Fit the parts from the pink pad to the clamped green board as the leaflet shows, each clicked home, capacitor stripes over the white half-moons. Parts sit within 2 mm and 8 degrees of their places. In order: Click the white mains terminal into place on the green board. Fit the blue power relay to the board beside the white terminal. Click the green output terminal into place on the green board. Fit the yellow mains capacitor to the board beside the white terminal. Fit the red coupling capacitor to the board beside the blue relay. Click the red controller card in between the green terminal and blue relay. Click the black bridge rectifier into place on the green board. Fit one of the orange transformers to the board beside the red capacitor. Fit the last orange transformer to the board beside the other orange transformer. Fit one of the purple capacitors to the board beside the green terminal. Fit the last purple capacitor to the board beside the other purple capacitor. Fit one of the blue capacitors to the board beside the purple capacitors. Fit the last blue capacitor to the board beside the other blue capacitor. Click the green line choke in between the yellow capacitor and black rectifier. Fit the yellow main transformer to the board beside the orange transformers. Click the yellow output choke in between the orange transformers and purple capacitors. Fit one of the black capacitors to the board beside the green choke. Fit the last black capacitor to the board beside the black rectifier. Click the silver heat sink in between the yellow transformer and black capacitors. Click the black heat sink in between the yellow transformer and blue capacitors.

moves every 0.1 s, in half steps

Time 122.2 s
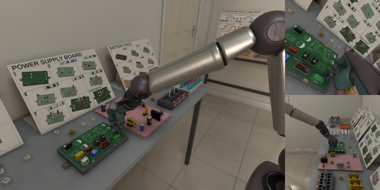C527 R477603387501600498422502562002t515534624i516556625m507545563r490543556l478542551e576508357

Rt501500500i500499500
Rt500498500i500502500
Rt500496500i499504500
hold
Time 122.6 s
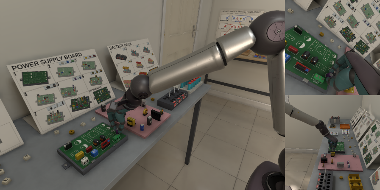C527 R477603387501600498422502562006t515531624i516559626m507545563r490543556l478542551e576508357

Ri500504500m500500501
Rt500501500m500500502r500499502l500499501
Rt500501500i500502500m500499507r500498506l501498505
R502490500m500499504r500499505l500498504
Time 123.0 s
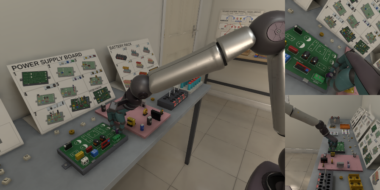C527 R477603387501600498422502562008t515530624i516563626m507544566r490542558l478540552e576508357

R504474498m500498505r500499503l501499506
R506468498t500505500i500494500m499500506r500499505l500499505
R506474498
R504486500t500505500i501494500l500500502
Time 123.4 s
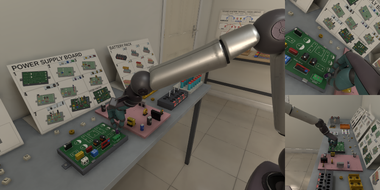C527 R477600387501600499422502562002t515534624i516559626m506543573r490540565l478539559e578507356

Rt500505500i501494500
Rt500504500i501494500
Rt500504500i501494499
R502502500t500505500i500496499
